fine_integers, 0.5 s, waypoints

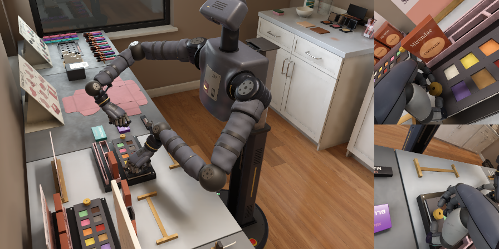R 470 -245 92, 0 0 -100, -72 70 0, 19, tips 17 23 106, 17 71 108, 6 43 74, -10 41 66, -21 39 60. L 470 49 44, 0 0 -100, -100 -1 0, 19, tips 17 -23 107, 17 -71 108, 6 -43 74, -10 -40 66, -21 -39 59. Base. Camera 726 1104 1019, -34 -75 -56, -91 41 1
46957,-24503,9176,12245,-28916,11,1924,1656,2290,10644,1680,7106,10805,625,4322,7385,-994,4074,6580,-2077,3901,5959,47036,4904,4382,-22357,22040,42,1913,1658,-2304,10684,1687,-7104,10767,620,-4329,7410,-983,-3998,6604,-2150,-3904,5931,0,0,0

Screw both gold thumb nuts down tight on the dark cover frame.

46948,-21288,7184,20240,-23965,44,1893,1660,2282,10646,1677,7183,10763,627,4337,7355,-1001,4074,6577,-2072,3917,5919,47035,4910,4392,-22354,22051,38,1930,1650,-2325,10684,1686,-7118,10773,618,-4327,7400,-988,-4001,6606,-2131,-3904,5915,4,0,0
